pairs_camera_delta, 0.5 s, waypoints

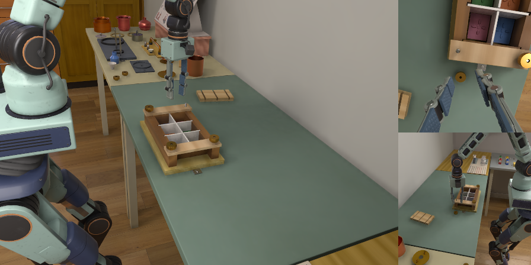R -79 -144 1126, -7 86 50, -70 32 -64, 43. Base. Camera 564, 6 -86 -51

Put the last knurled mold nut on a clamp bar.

position x=-6 y=+32 z=+47 rotation rx=+3.4 ry=-31.5 rz=-18.7 | base forward=+0 left=+0 turn_left=+0.0
